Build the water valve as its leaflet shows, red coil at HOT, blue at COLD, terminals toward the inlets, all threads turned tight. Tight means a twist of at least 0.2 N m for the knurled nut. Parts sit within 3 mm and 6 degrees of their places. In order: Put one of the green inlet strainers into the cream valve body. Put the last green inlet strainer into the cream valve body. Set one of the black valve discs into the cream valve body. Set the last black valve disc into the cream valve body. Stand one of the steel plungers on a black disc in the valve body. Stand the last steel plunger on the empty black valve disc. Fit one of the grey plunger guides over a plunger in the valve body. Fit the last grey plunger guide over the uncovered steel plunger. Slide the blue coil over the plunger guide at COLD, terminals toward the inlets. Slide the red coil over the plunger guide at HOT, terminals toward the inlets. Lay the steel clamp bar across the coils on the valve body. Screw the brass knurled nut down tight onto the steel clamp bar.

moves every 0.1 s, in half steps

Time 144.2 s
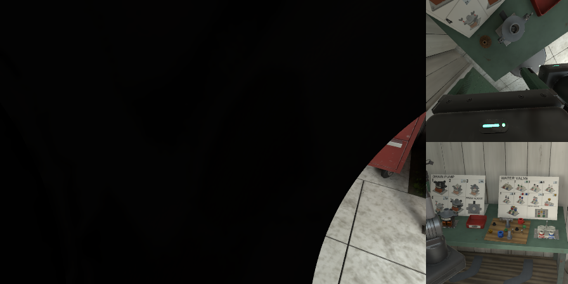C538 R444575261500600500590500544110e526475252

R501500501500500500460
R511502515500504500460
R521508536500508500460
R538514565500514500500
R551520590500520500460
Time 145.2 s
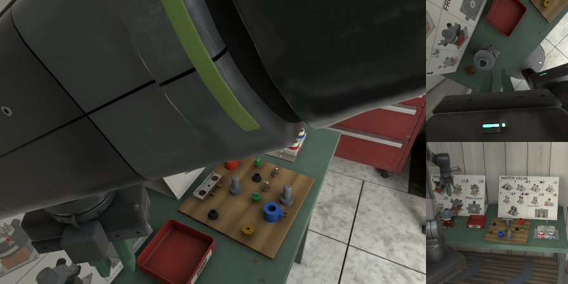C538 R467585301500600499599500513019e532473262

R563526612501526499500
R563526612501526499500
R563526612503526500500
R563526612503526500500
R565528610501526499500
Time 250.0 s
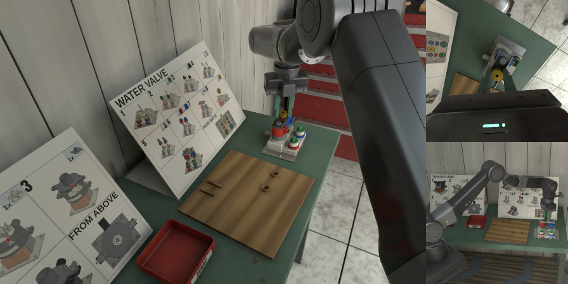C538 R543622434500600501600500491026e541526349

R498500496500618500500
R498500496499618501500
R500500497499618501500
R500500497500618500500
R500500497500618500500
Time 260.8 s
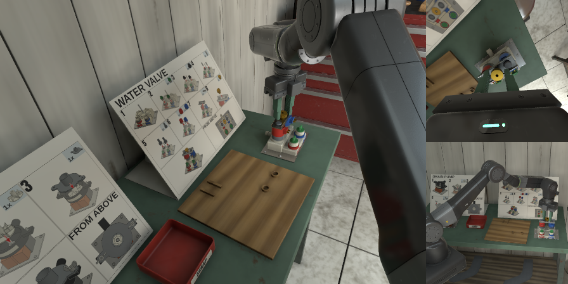C538 R543622434500600500580500560033e541526349

R500498497501382499500
R499498499501382499500
R499498499500382500500
R500498497499382499500
R500498497501382499500
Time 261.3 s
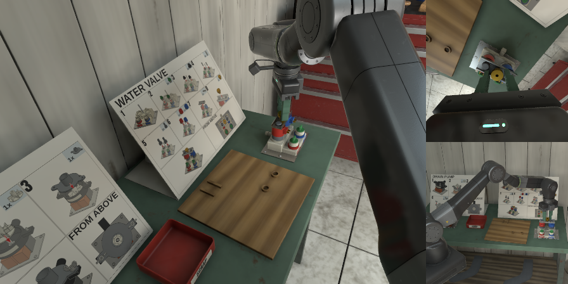C538 R543622434500600500482500598033e541527349

R499498499501382499500
R500498497500384500500
R500498497500384500500
R500498497500382500500
R500498497500390500467
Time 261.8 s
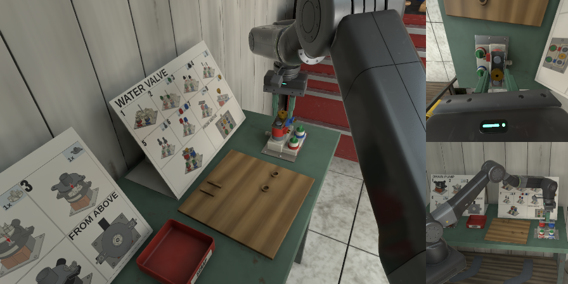C538 R543622434500600500404500528033e541527349

R499498499500432500500
R499498499500476500500
hold
hold
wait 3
R500498497501550501500
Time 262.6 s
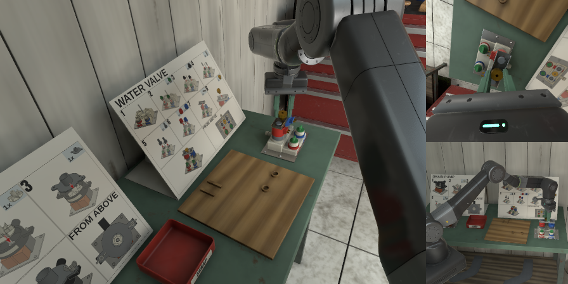C538 R543622434500600500401500513026e540527349

R500498497501598501500
R500498497500616500500
R500498497500618500500
R500498497500618500500
R500498497500618500500
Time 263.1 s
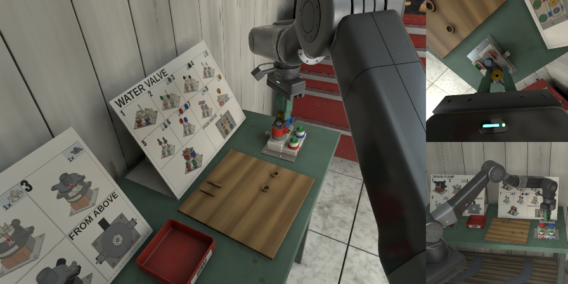C538 R543622434500600500466500594026e541527349

R500498497500618500500
R500498497501618501500
R500498497501618501500
R500498497500618500500
R500498497500618500500
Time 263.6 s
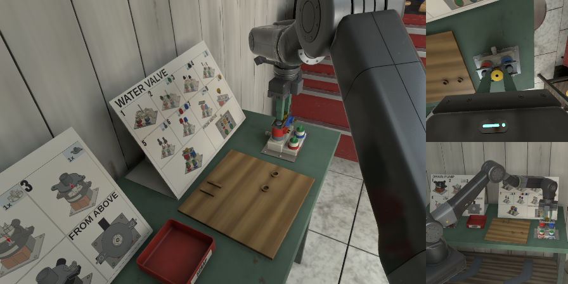C538 R543622434500600500570500572026e541527349

R500498497500618500500
R500498497500618500500
R500498497500618500500
R500498497500618500500
R500498497501618501500
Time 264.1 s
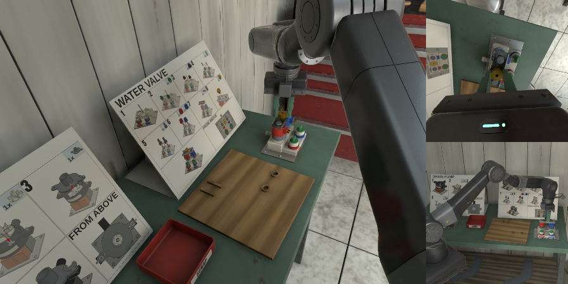C538 R543622434500600500595500469026e540527349

R500498497501618501500
R500498497500618500500
R500498497500618500500
R500498497501618501500
R500498497501618501500
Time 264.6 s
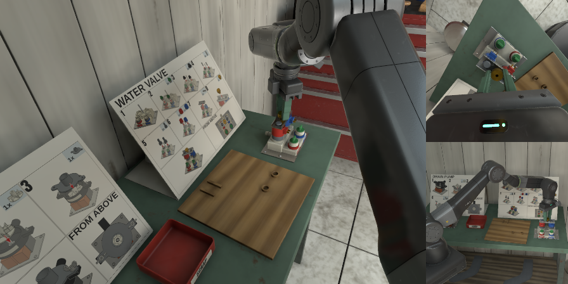C538 R543622434500600500514500401026e540527349

R500498497501618501500
R500498497500618500500
R500498497500618500500
R500498497500618500500
R500498497500608500500
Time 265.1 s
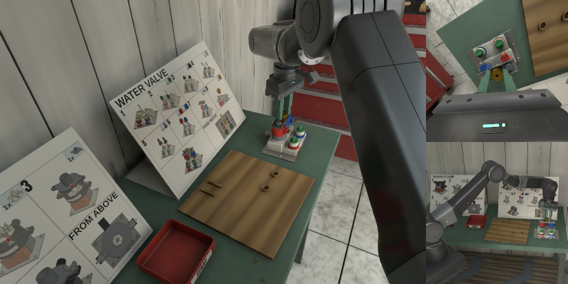C538 R543622434500600500418500443026e541527349

R500498497500568500500
hold
R500498497500504500500
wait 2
R500498497500500500510
R500498497500500500507
hold
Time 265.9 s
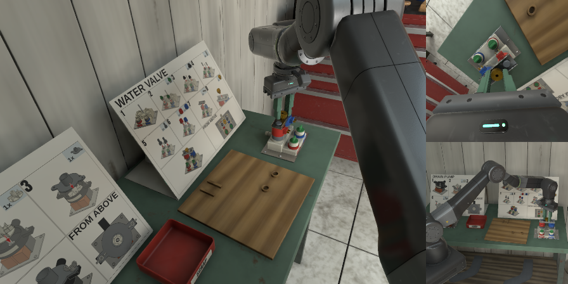C538 R543622434500600500408500461026e541527349

hold
hold
hold
R499498499501492501500
R499498499500450500500
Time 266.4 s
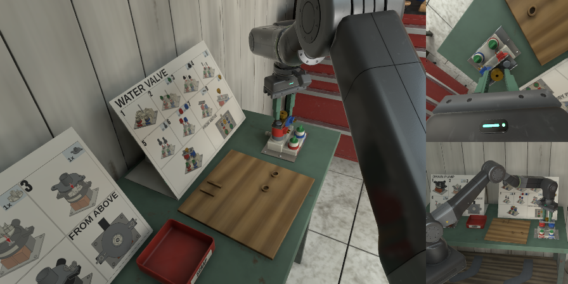C538 R543622434500600500409500458033e541527349

R500498497500406500500
R498498496500386500500
R500496497501382499500
R499498499501382499500
R499498499500382500500
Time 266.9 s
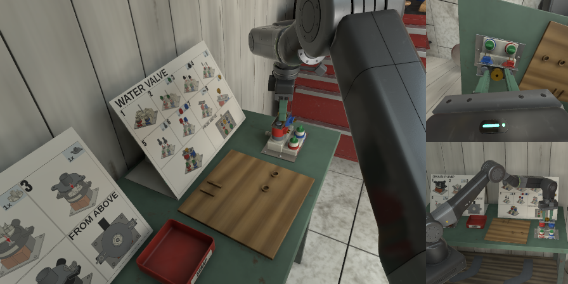C538 R543622434500600501487501401033e540526349

R500498497500382500500
R500498497500382500500
R500498497500382500500
R500498497499384499500
R500498497499384499500
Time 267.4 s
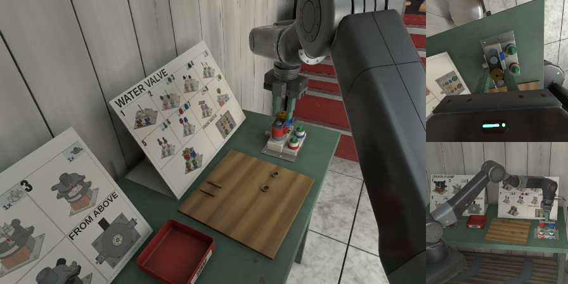C538 R543622434500600500583500444033e541527349

R497498497500382500500
R500498497500382500500
R500498497500382500500
R500498497500382500500
R499498499501382499500
